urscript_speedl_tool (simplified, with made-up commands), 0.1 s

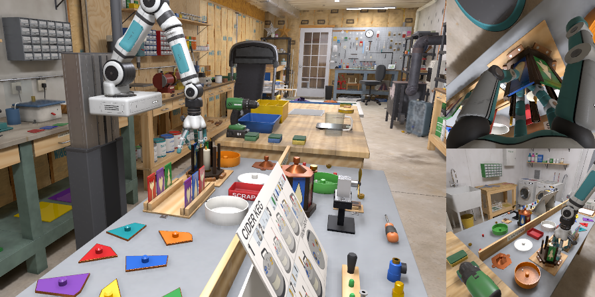R -125 420 1591, 1 100 0, 96 -1 -30, 17, tips 0 -17 146, 101 -33 138, 10 13 147, -10 13 147, -100 -32 138. Base. Camera 554, 0 26 97, 100 -1 0

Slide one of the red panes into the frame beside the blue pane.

speedl(in_tool([-0.002, 0.003, -0.066, 0.00, 0.00, 0.00]), a=5)
rq_move(227)
set_thumb([0.000, 0.000, 0.000])
set_index([0.000, 0.000, 0.000])
set_middle([0.000, 0.000, 0.000])
set_ring([0.000, 0.000, 0.000])
set_little([0.000, 0.000, 0.000])
set_base([0.000, 0.000, 0.00])
